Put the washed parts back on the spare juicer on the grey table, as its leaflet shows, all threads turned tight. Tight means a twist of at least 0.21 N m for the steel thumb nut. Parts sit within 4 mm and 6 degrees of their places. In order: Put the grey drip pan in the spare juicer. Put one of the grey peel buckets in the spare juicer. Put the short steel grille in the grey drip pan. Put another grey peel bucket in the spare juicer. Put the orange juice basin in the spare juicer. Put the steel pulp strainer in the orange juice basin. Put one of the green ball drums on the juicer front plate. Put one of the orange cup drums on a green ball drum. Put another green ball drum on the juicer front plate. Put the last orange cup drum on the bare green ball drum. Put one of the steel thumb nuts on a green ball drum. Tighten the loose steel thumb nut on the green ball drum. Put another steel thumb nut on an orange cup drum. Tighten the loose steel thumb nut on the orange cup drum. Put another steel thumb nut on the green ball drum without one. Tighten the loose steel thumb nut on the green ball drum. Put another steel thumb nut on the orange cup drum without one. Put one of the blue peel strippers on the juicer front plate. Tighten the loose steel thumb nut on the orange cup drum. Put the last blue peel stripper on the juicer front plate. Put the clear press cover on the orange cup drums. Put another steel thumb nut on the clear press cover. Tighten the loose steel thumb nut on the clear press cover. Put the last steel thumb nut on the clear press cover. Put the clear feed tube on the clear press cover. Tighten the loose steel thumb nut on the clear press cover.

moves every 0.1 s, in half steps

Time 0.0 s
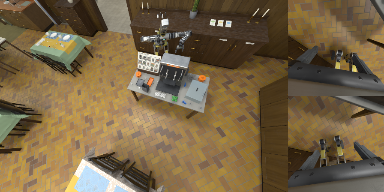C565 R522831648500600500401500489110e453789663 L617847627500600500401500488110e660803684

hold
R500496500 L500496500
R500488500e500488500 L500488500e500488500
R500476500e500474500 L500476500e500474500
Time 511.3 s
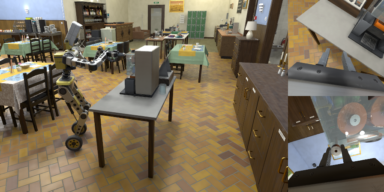C522 R445598802596500473527495596030e369617751 L391640911564577508512500401040e321661912

R502498499
R492498503
R486498505
R483500504
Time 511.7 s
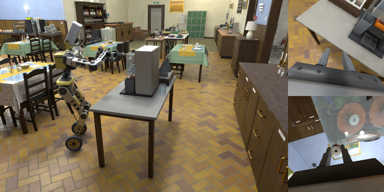C522 R443597802596500474526495596030e369617750 L391640911564577508512500401040e321661912

R488500503
hold
hold
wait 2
R502498499
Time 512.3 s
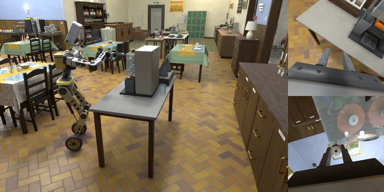C522 R442598803596500474526495596030e369617750 L391640911564577508512500401040e321661912

R504498499
R508498497
R511498498501500502500
R512498497
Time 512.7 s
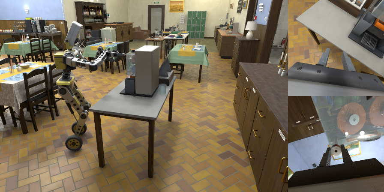C522 R444597802596501473527495596030e369617751 L391640911564577508512500401040e321661912

R512498497
R512500497
R512500497
R512500497
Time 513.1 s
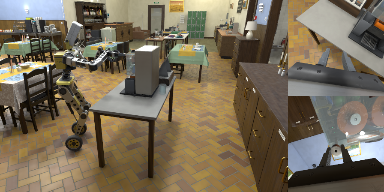C522 R447597801596501473527495596030e369616751 L391640911564577508512500401040e321661912

R511500498
R509500499
hold
hold
hold
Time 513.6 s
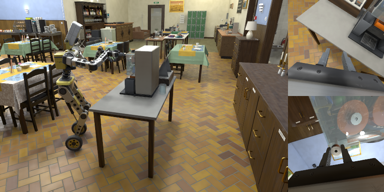C522 R448597801596501473527495596030e369616751 L391640911564577508512500401040e321661912

R503500501538500488500
R503498501577500478500
R503498501599500471500
R503500501608500470500
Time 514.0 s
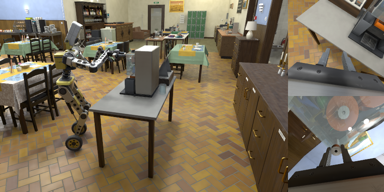C522 R448597801596501474523448582030e369623754 L391640911564577508512500401040e321661912

R503500501611500468500
R503500501614500468500e489548530
R503500501614500468500
R502502499614500468500
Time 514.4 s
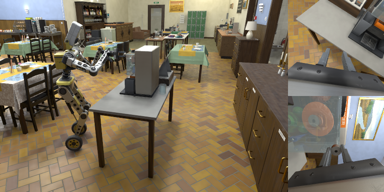C522 R448597801596500474504401513030e366634761 L391640911564577508512500401040e321661912

R502502499613500466500
R503502501611500468500
R503504501611500468500
R503504501612500469500e478534549
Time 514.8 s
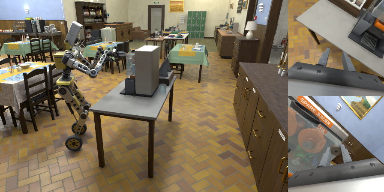C522 R448597801596500474482427435030e362643772 L391640911564577508512500401040e321661912

R503504501612500469500
R503504501612500469500
R503504501611500468500
R504504502611500468500e472516555
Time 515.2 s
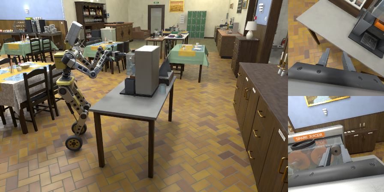C522 R448596801596499473473506404030e357649784 L391640911564577508512500401040e321661912

R504504502614500468500
R504504502609498469500e483506536
R504504502593498473500e492504517
R504504502571498480500e499500503
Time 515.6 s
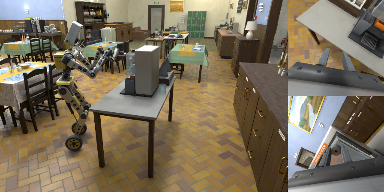C522 R448596801596500473483577439030e353650792 L391640911564577508512500401040e321661912

R502504503541498489500e503500493
hold
hold
hold
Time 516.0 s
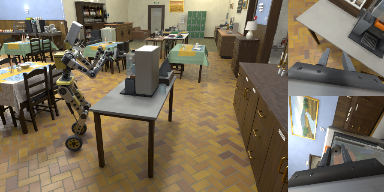C522 R448596801596500472487588454030e353650792 L391640911564577508512500401040e321661912

R503504505500500500512
hold
hold
hold
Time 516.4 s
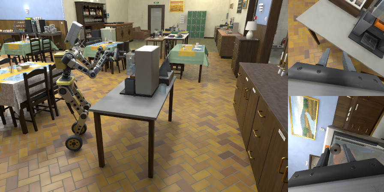C522 R449597802596500472487588454042e353650792 L391640911564577508512500401040e321661912

R499500498480498506500
R500500500445498516500
R502498499418500522500
R500500500402500526500e525486444
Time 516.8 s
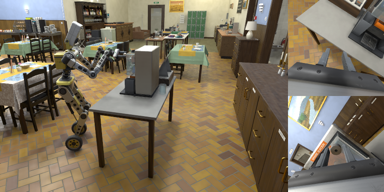C522 R449597801596499473478556420042e356649786 L391640911564577508512500401040e321661912

R500502500394500529500
R501500497392500530500
R500500500395500531500
R500498500394500529500e524468447
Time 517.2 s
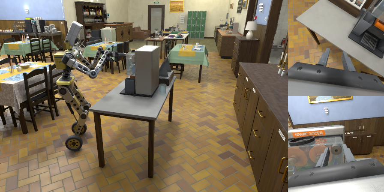C522 R448597801597499474474475407042e361645774 L391640911564577508512500401040e321661912

R500500500394500529500
R502500499394502529500
R500500500392500530500
R500500500393500532500e518454456
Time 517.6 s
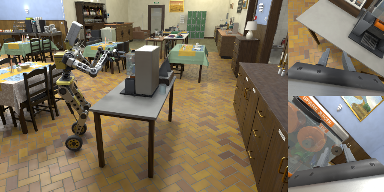C522 R448597801597500474488411457042e365637763 L391640911564577508512500401040e321661912

R500500500395500531500
R500498500394500529500
R500498500394500529500
R500500500392500530500
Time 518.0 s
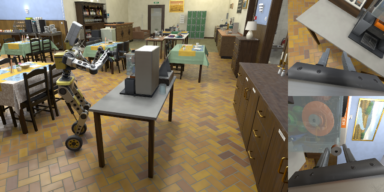C522 R448597801597500474510407536042e368627756 L391640911564577508512500401040e321661912

R500500500392500530500
R500498500394500529500e507446478
R500498500394500529500
R500500500394500529500
